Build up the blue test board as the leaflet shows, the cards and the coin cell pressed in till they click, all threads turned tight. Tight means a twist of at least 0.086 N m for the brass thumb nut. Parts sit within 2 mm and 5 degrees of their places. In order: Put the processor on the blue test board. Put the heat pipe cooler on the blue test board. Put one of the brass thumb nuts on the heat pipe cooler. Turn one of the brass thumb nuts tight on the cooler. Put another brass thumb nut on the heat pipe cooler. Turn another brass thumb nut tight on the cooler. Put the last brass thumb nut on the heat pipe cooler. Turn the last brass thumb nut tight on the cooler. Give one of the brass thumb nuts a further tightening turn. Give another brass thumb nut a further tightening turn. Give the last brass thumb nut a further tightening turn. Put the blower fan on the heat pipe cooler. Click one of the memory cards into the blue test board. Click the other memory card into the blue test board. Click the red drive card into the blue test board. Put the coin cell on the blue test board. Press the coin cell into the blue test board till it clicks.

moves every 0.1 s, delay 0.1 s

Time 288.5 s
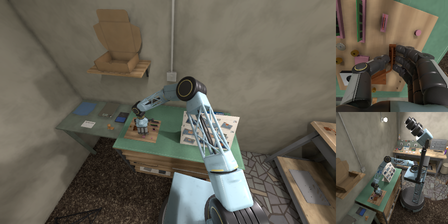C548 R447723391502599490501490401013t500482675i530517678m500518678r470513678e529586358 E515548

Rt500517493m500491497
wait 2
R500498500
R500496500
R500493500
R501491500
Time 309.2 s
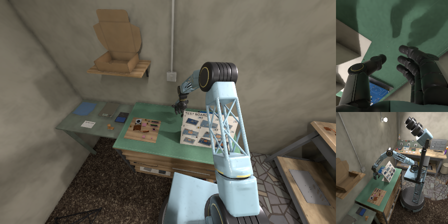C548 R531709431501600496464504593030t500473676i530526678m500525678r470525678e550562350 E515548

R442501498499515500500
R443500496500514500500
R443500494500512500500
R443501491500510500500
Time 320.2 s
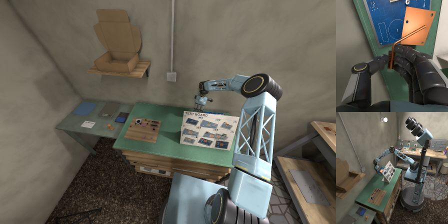C548 R583707445501600501464501407013t500481675i530512678m500517677r470515678e605579348 E515548

R530504500500487500500
R521504501500490500500
R514505501500493500500
R509503499
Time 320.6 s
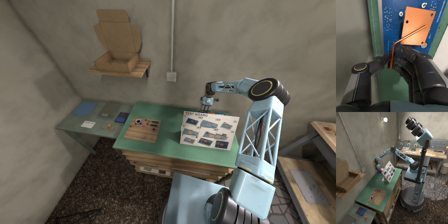C548 R596709445500600501484501401013t500481675i530512678m500517677r470515678e614583346 E515548

R503500499500499499500
hold
hold
hold
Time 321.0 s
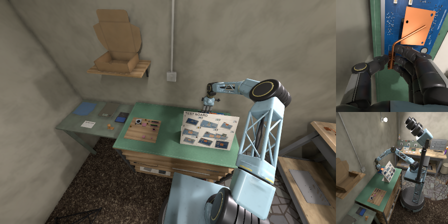C548 R598710445501600501487501401013t500481675i530512678m500517677r470515678e615583345 E515548

R503501500500499500500
R504503500500498500500
hold
R501501500
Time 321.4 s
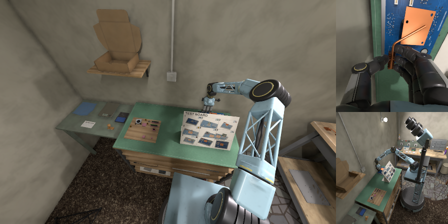C548 R599711445501600501488501401013t500481675i530512678m500517677r470515678e615584345 E515548

hold
hold
hold
R500501500
R500503501500500499500
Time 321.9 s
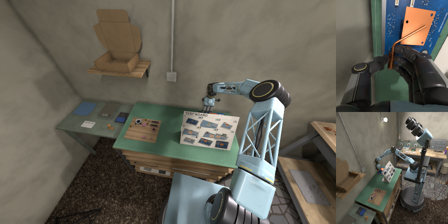C548 R599711445501600501489501401013t500481675i530512678m500517677r470515678e615584345 E515548

R501505501
R500506500
R500506500
R500506500
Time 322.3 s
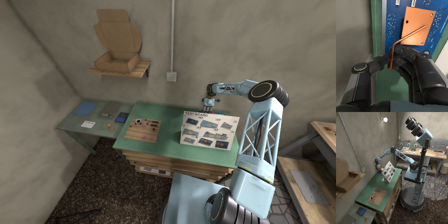C548 R599713445501600501489501401013t500481675i530512678m500517677r470515678e615585346 E515548

R500505500
R500503500
hold
hold
